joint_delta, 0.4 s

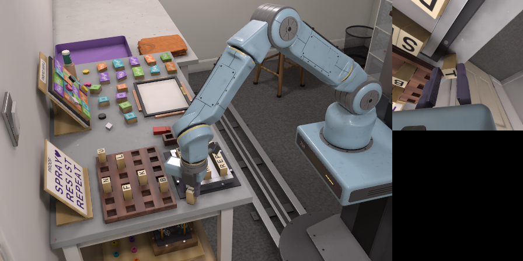R joints -8 45 14 89 -29 55 -40, 608 162 29, 0 0 -100, -80 60 0, 28. Torso joints 505. Base. Camera 779 939 794, -18 -79 -58, -97 25 -3

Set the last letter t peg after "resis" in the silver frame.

R502503500500503495502500 B500500500
